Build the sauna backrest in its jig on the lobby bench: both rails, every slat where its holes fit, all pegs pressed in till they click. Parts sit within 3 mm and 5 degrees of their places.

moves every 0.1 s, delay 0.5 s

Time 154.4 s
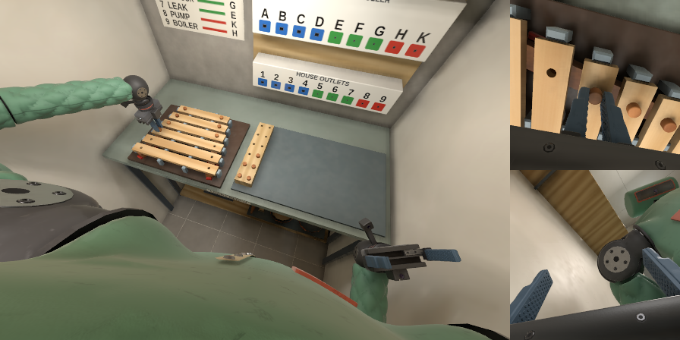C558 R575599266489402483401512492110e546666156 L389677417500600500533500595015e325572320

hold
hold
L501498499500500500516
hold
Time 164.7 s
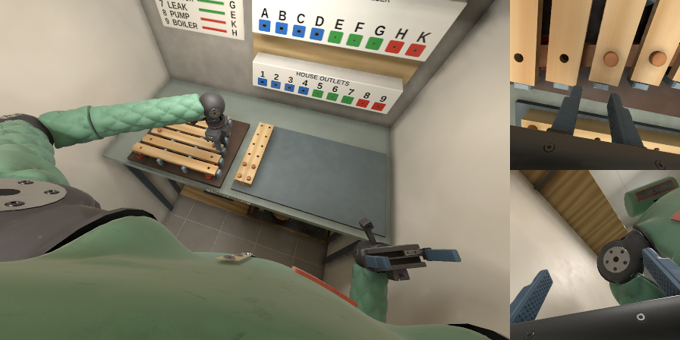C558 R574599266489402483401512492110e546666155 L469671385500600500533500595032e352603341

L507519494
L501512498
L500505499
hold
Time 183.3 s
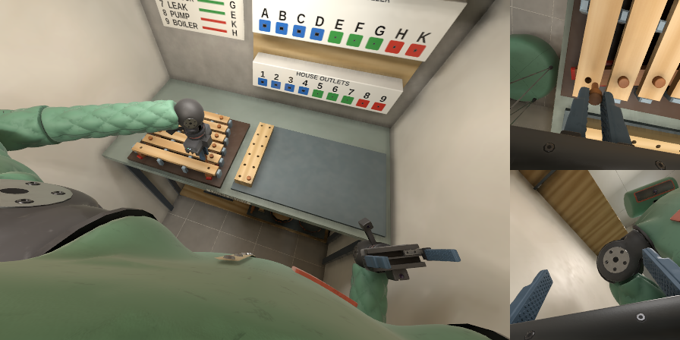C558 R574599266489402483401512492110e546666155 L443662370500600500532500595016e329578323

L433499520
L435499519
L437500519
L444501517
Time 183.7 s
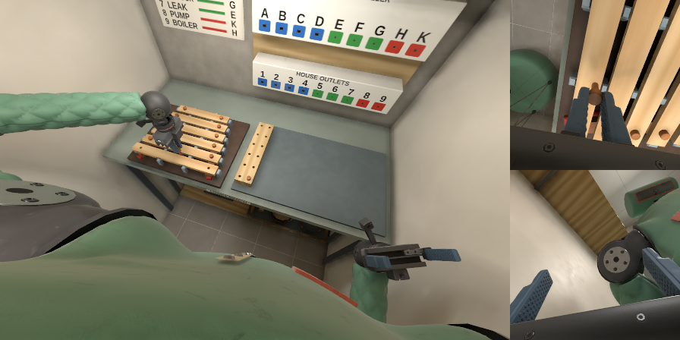C558 R575599266489402483401512492110e546666155 L416663379500600500532500595016e320558311

L462506510
L480510505
L492508501
hold
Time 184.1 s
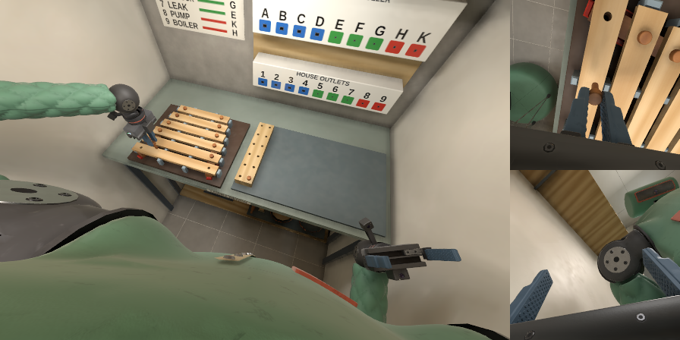C558 R575599266489402483401512492110e547666155 L388663388500600500532500595016e316545304

hold
hold
hold
L500501499500501500500
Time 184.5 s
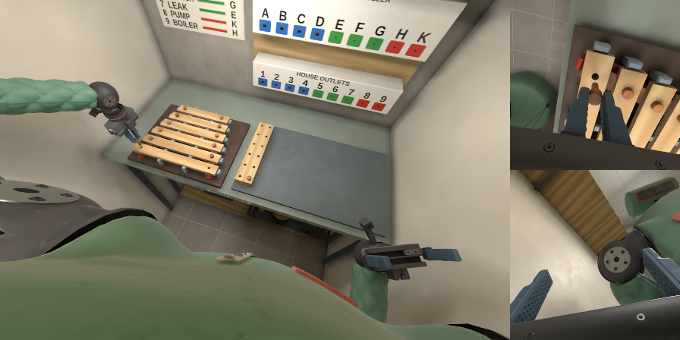C558 R575599266489402483401512492110e547666155 L374667392500600500532500595016e316543304

L500505498
L500511498
L501515499
L501517499
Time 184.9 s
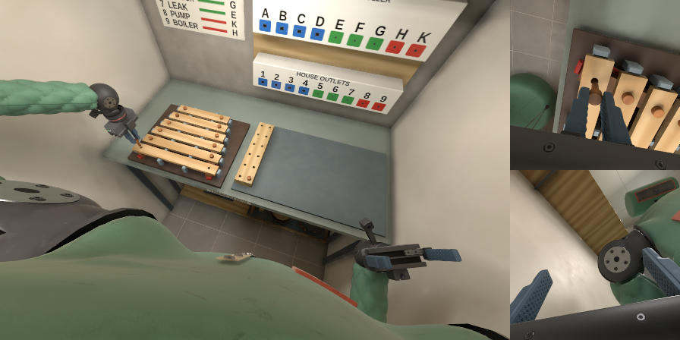C558 R575599266489402483401512492110e547666155 L374667392500600500532500595016e316543303

L500516499
L500517499
L500518498
L500515498
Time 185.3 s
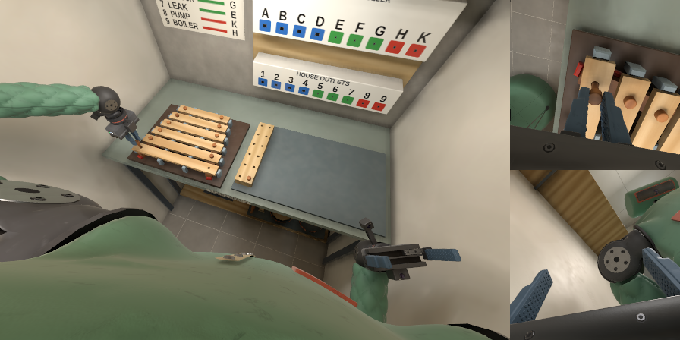C558 R575599266489402483401512492110e547666155 L373671392500600500533500594016e317546305

hold
L500502499
L500498499
L500497499
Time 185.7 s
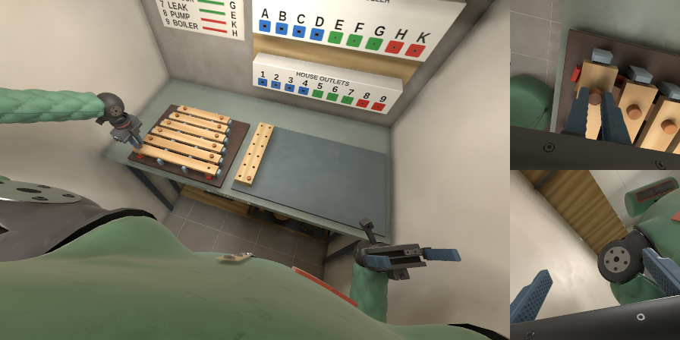C558 R575599267489402483401512492110e546666156 L373677393500600500533500594016e317550307

hold
hold
L500497499501500500516
hold
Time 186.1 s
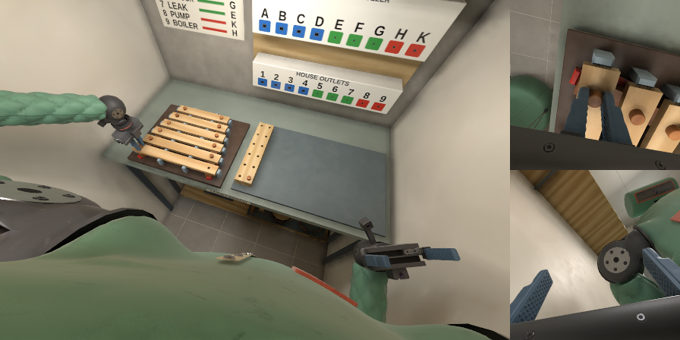C558 R575599267489402483401512492110e546666156 L373678392500600500533500594016e317550307

hold
hold
hold
hold
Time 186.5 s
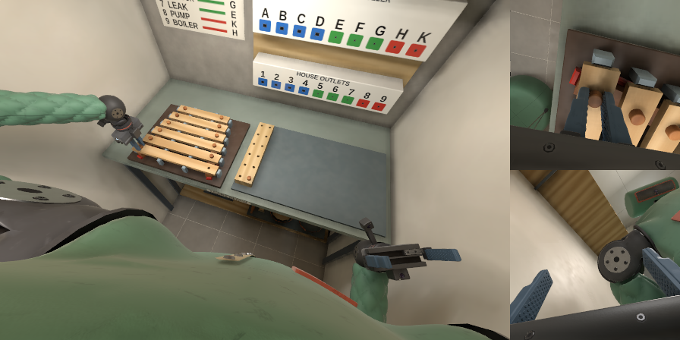C558 R575599266489402483401512492110e547666155 L373678392500600500533500594016e317550306

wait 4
L502494498
L503486498
L513480495
L530480490
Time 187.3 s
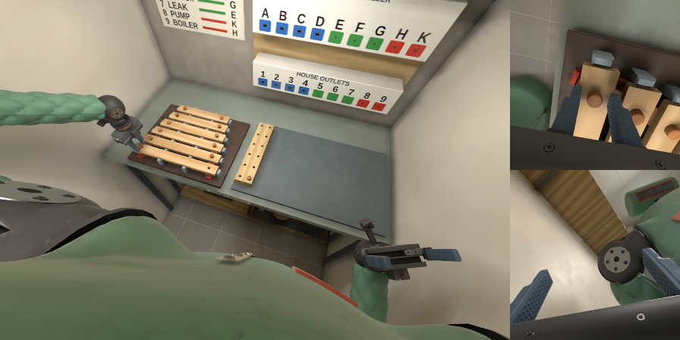C558 R575599266489402483401512492110e547666155 L373678392500600500533500594032e317550306

L547485484
L558492481
L564498479
L565501479
L566501478e511536519
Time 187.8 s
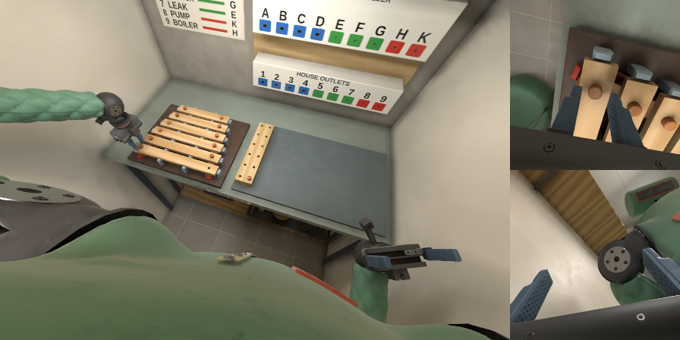C558 R575599266489402483401512492110e547666155 L377673391500600500533500594032e317547305

L564500479e515538522
L566499479e517541523
L564500479e520543524
L564499479
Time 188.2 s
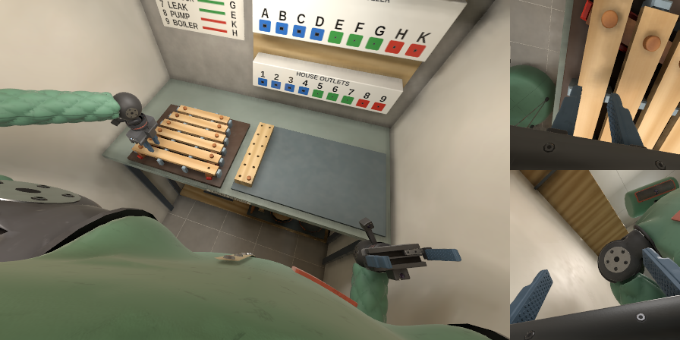C558 R575599267489402483401512492110e547666156 L400670384500600500533500594032e319558310

L564500479
L565500479
L565500479
L566500478499499500500
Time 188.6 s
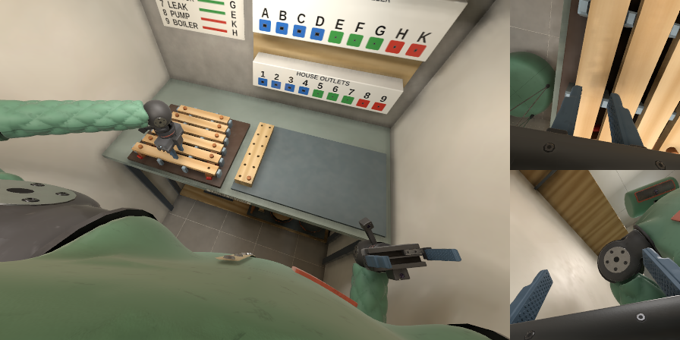C558 R575599266489402483401512492110e546666155 L427671375500600500533500594032e326574319

L565500478
L565500479500500500500
L562501480
L552507482
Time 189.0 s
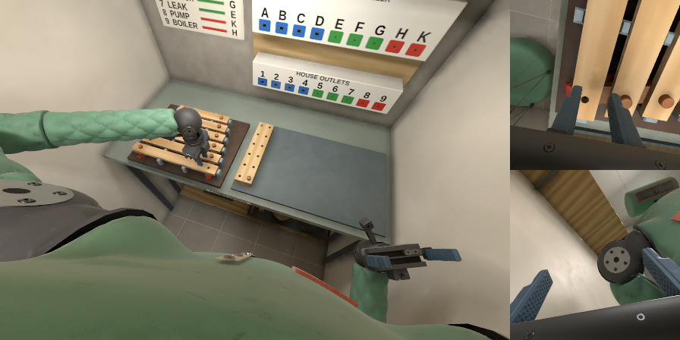C558 R574598266489402483401512492110e546666155 L453671367500600500533500594032e339594330

L537515487
L519519493
L508518496
L501512498
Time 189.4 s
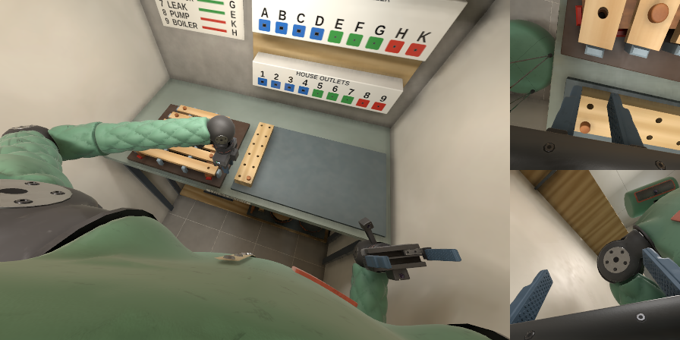C558 R574598266489402483401512492110e546666155 L479672359500600500532500595032e359614340

L500506499
hold
L501499499
hold
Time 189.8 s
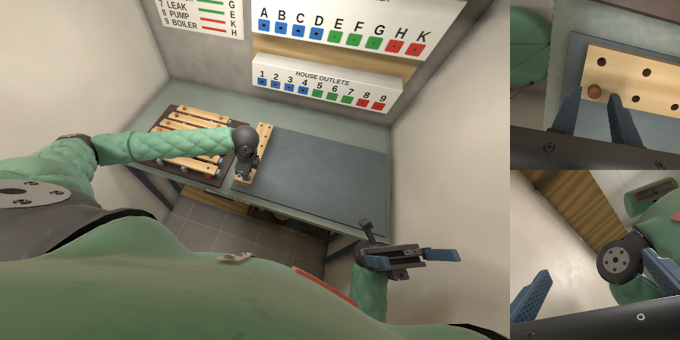C558 R574598266489402483401512492110e545666155 L492678355500600500532500595032e367623342

hold
hold
L499499499
hold
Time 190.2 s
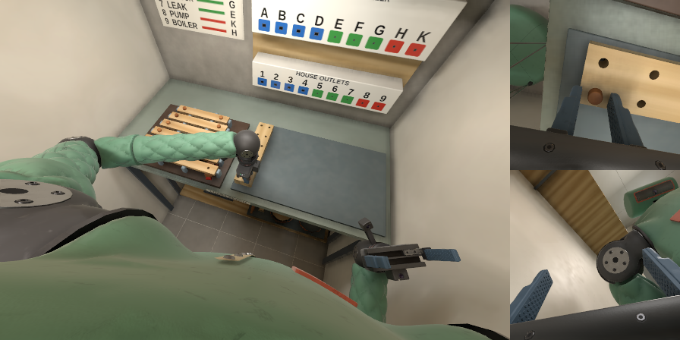C558 R574598266489402483401512492110e546666155 L492681355500600500533500595032e368623341

hold
hold
L501498499500500500468
hold
hold
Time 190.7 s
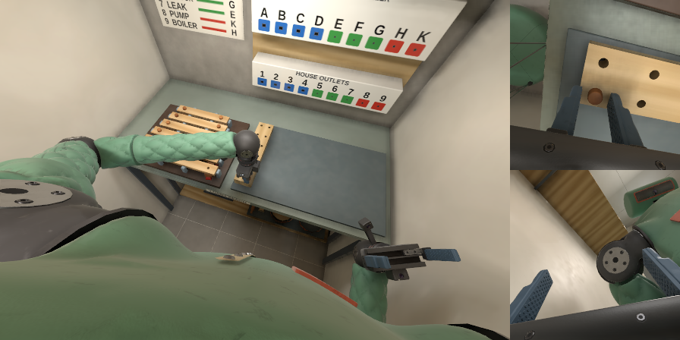C558 R574598266489402483401512492110e545666155 L492681355500600500533500595032e367623341

hold
hold
hold
hold
hold
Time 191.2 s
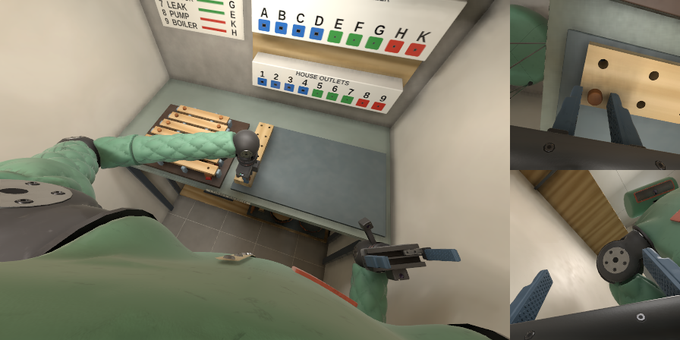C558 R574598266489402483401512492110e545666155 L492681355500600500533500595016e367623341

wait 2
L501494499
L501486499
L500473499
L499461498
L487458502e487477507
L465467508
L444480513
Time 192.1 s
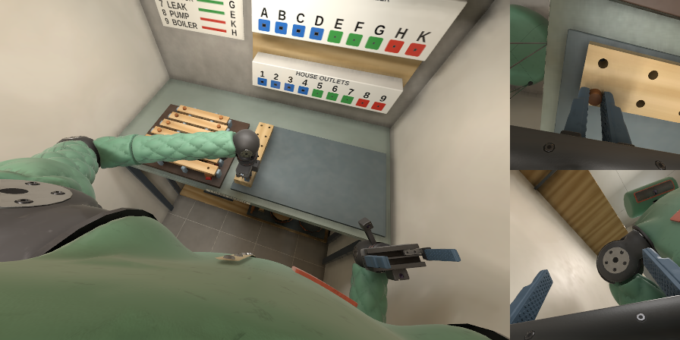C558 R574598266489402483401512492110e545666155 L492679355500600500533500595015e368622342

L433491515
L433499516
L438502515
L451506512
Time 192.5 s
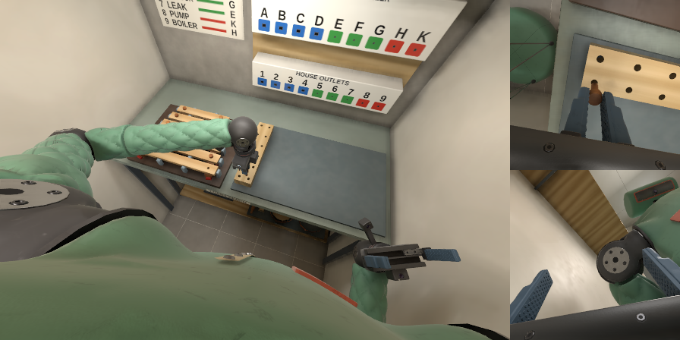C558 R574599266489402483401512492110e545666155 L486664356500600500533500595015e361614343

L472510507
L487510503
hold
hold
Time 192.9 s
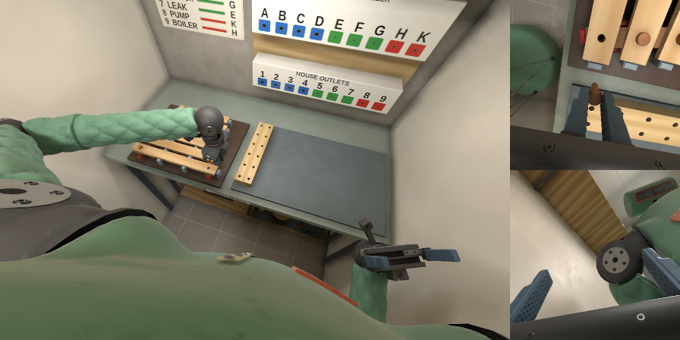C558 R574598266489402483401512492110e546666155 L459663363500600500533500595015e339593331

hold
L500501499
L499505499
L500510499
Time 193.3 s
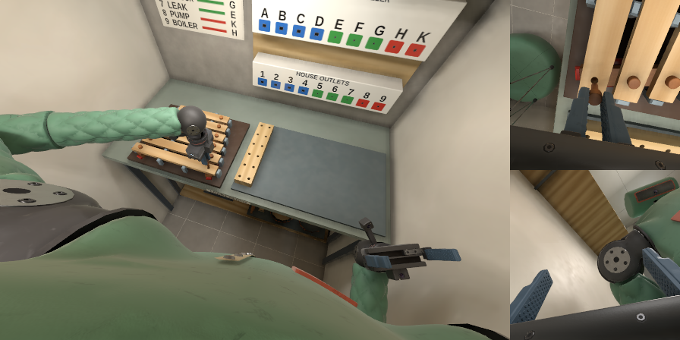C558 R574599266489402483401512492110e546666155 L451667365500600500533500595015e334588327

L501514498
L501516498
L500517498
L500519498
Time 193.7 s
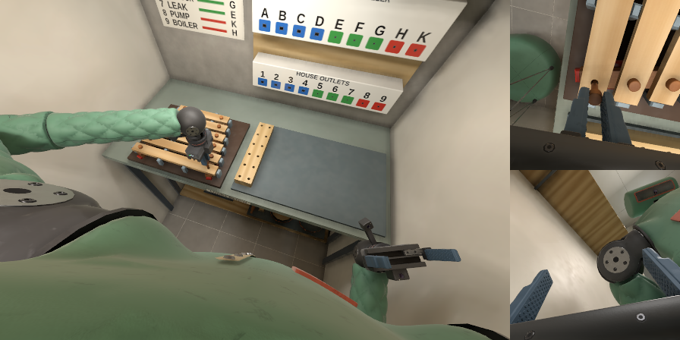C558 R574599266489402483401512492110e546666155 L451668365500600500532500595015e334589327

L500520498
L500516499
L500508499
L500501499
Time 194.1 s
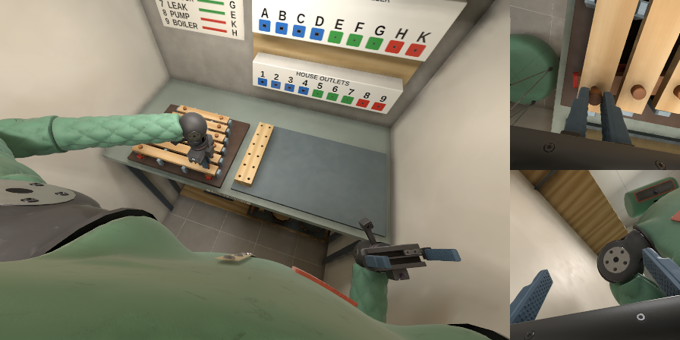C558 R574599266489402483401512492110e546666155 L450674366500600500532500595016e335591326

L500498499
L500497499
hold
L500497498
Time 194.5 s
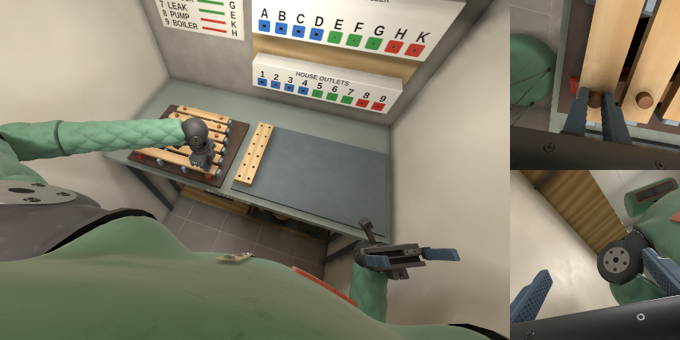C558 R574599267489402483401512492110e546666156 L451679366500600500532500595016e335593327

hold
L500497498500500500534
hold
hold
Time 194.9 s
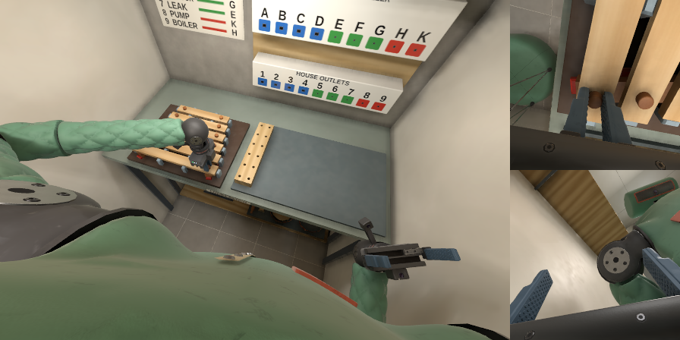C558 R574598266489402483401512492110e546666155 L451678365500600500532500595016e335593326

hold
hold
hold
hold
hold
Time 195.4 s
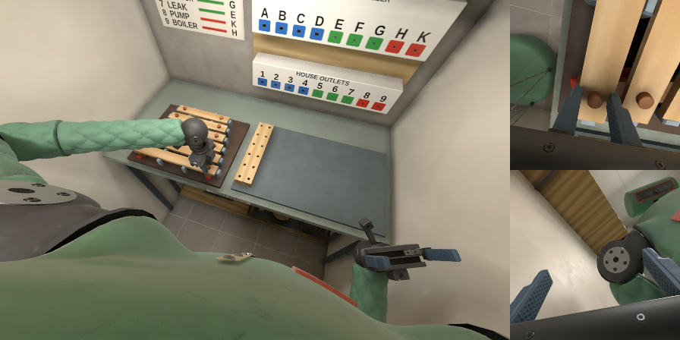C558 R574599266489402483401512492110e546666155 L450678365500600500532500595050e335593326

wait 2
L500497499
L500491499
L501481500
L503467504
L505457510
L510456526
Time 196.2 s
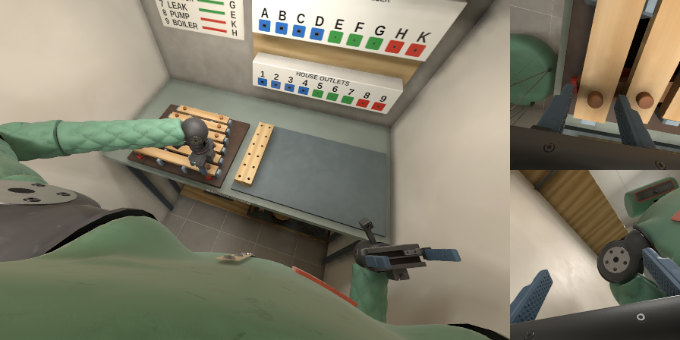C558 R574599266489402483401512492110e546666155 L450678365500600499532500595050e335593326

L515460543e515500523
L518466553
L519469555
L519471554
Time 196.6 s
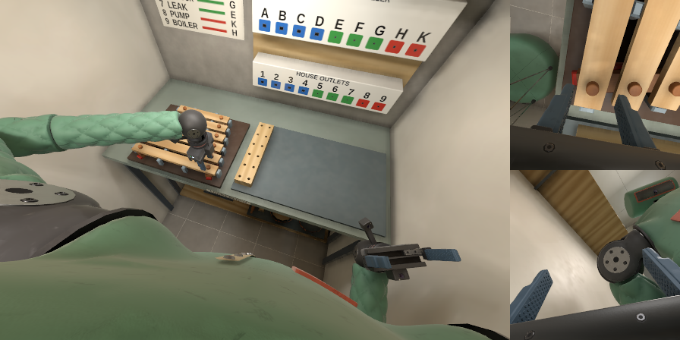C558 R574599266489402483401512492110e546666155 L451666367500600500532500595050e335589327

L519470554
L517471550
L516474545
L512481533
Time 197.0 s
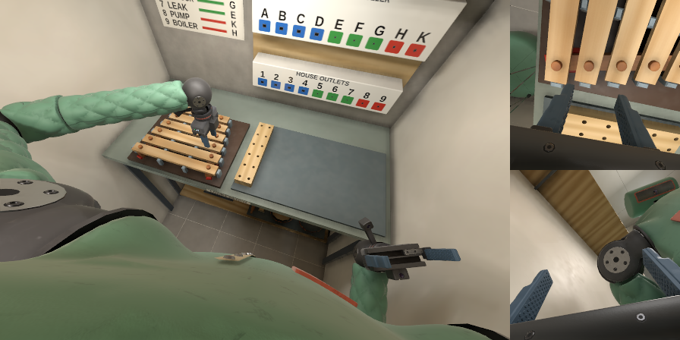C558 R574599266489402483401512492110e546666155 L458652387500600499532501595050e343591338

L508488521
L504493509
hold
hold
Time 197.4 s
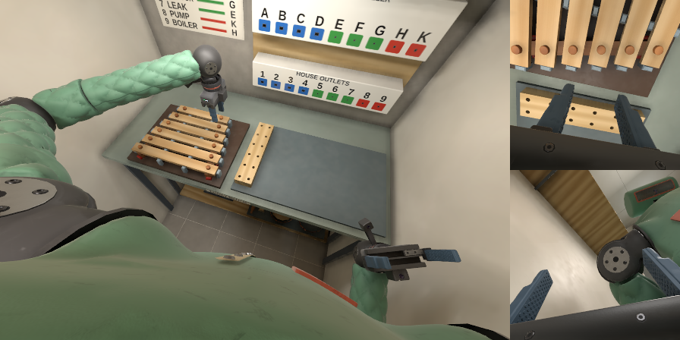C558 R574599266489402483401512492110e546666154 L465641409500600499533501595050e354593349

L501498499
hold
hold
hold
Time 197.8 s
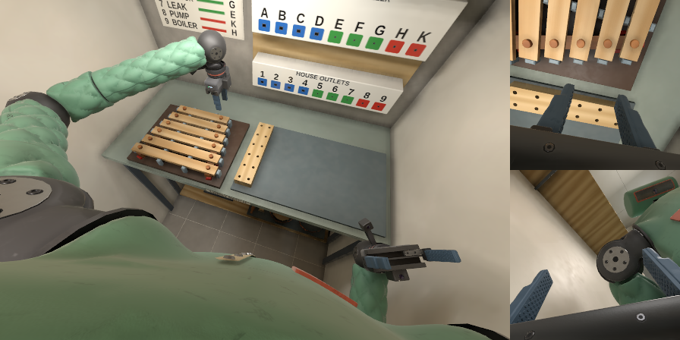C558 R574599266489402483401512492110e545666154 L466638414500600499532501595050e358594352

hold
L501498499
hold
hold
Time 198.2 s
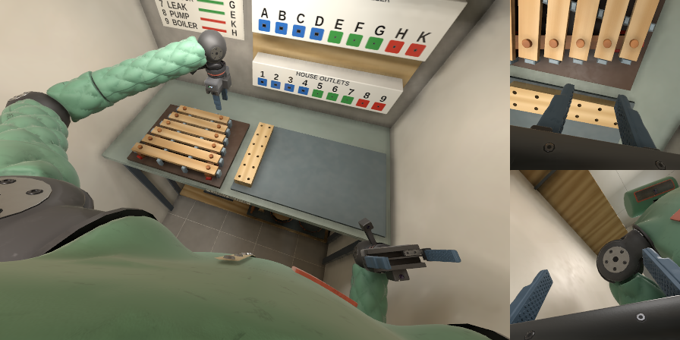C558 R574599266489402483401512492110e546666154 L467638415500600499532500595050e358594352

L501499498
hold
hold
hold
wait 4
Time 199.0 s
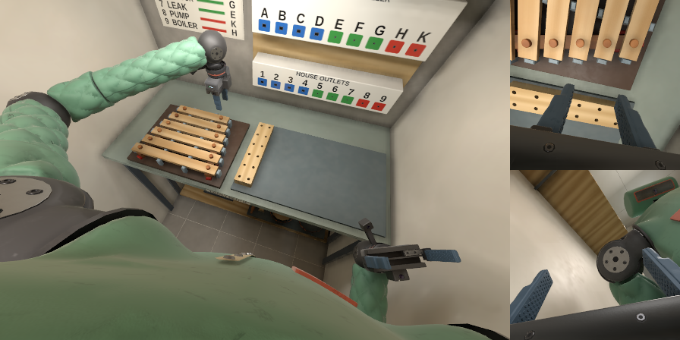C558 R574599266489402483401512492110e546666154 L467638415500600500532500595050e358594352

hold
hold
hold
hold
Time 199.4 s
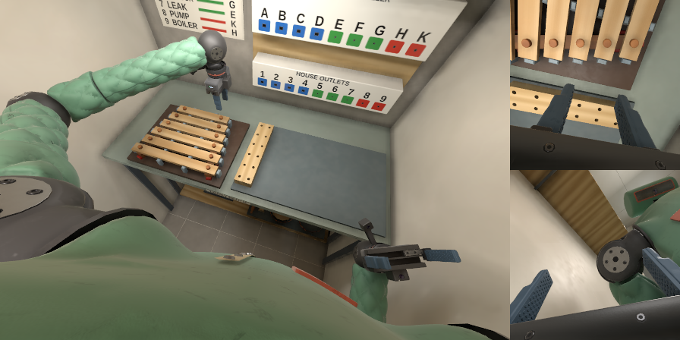C558 R574599266489402483401512492110e546666154 L467638415500600500532500595050e358594352

hold
hold
hold
hold
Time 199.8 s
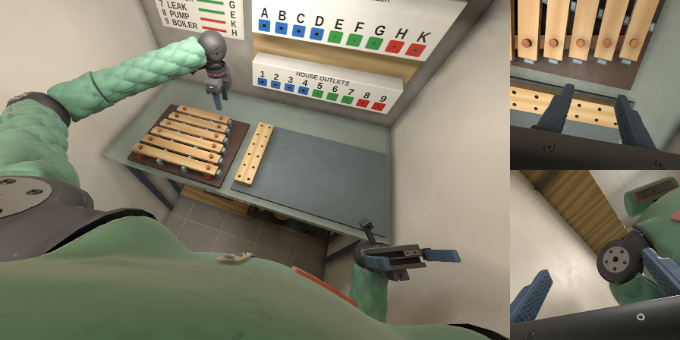C558 R574599266489402483401512492110e546666154 L467638415500600500532500595050e358594352

done
